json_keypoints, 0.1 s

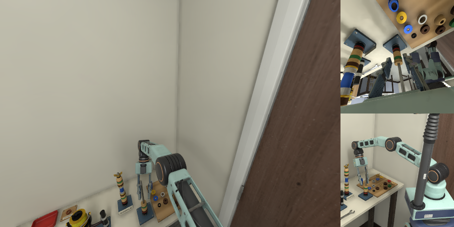R 404 402 108, -51 -17 -84, 32 -95 0, 41. Base. Camera 11 156 799, 90 21 -38, 22 -97 0
{"arm": {"points": [465.9, 422.9, 209.1, 394.7, 431.2, 108.2, 414.2, 373.6, 108.0]}, "base": [0.0, 0.0, 0.000]}

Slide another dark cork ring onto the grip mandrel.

{"arm": {"points": [486.7, 411.6, 210.1, 424.6, 425.2, 103.9, 442.1, 367.0, 103.6]}, "base": [-0.1, -0.1, 0.000]}
